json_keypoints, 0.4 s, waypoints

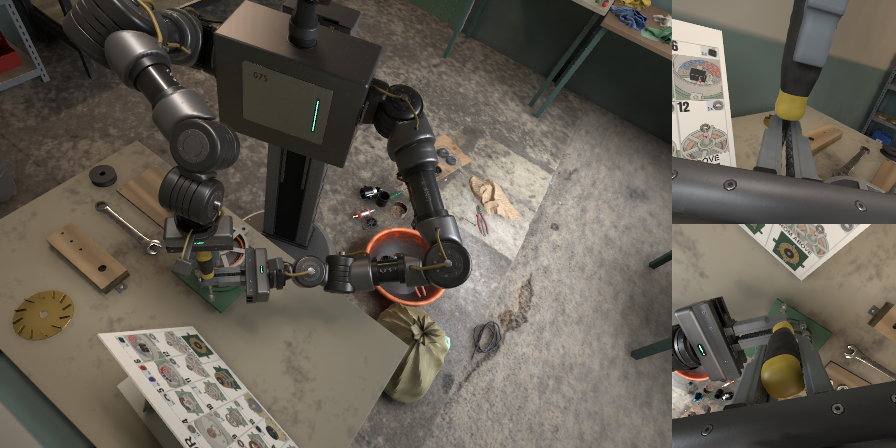R 540 -9 272, 0 0 -100, 43 -90 0, 29. L 540 -6 196, 43 -90 1, -90 -43 0, 6. Base. Camera 858 215 973, -58 -1 -81, -27 95 18
{"right": {"points": [540.1, -9.3, 391.5, 529.3, 12.8, 271.6, 550.2, -31.5, 271.5]}, "left": {"points": [488.4, 103.0, 195.1, 527.7, -11.2, 195.8, 551.4, 0.0, 195.8]}, "base": [0.0, 0.0, 0.000]}

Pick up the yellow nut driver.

{"right": {"points": [539.9, -9.2, 391.3, 535.1, -0.1, 271.3, 543.7, -18.3, 271.3]}, "left": {"points": [488.6, 103.1, 195.9, 519.8, -14.9, 196.6, 559.7, 4.0, 196.6]}}
